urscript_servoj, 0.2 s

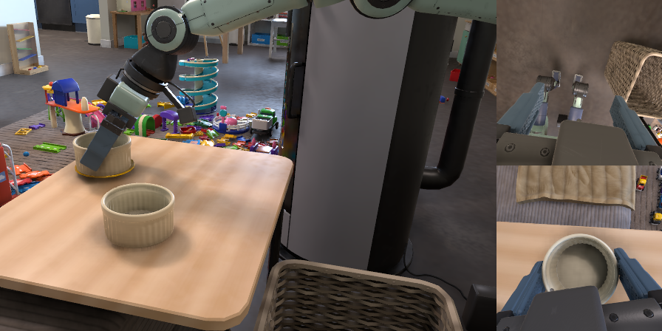R joints 72 54 -16 39 32 35 -16, 76 -881 638, 14 -51 -85, -97 -25 0, 94. L joints -40 34 -3 76 -22 74 43, 359 -57 848, 0 0 -100, 0 -100 0, 94. Torso joints 157. Camera 682 -516 902, -90 -18 -39, -21 98 5
servoj([1.2487, 0.9510, -0.2787, 0.6833, 0.5567, 0.6112, -0.2865]) # right
rq_move(0) # right
servoj([-0.7057, 0.5847, -0.0528, 1.3333, -0.3834, 1.2977, 0.7438]) # left
rq_move(0) # left
set_torso([0.157])

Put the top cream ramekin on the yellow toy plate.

servoj([1.2478, 0.9445, -0.2770, 0.6953, 0.5574, 0.6057, -0.2905]) # right
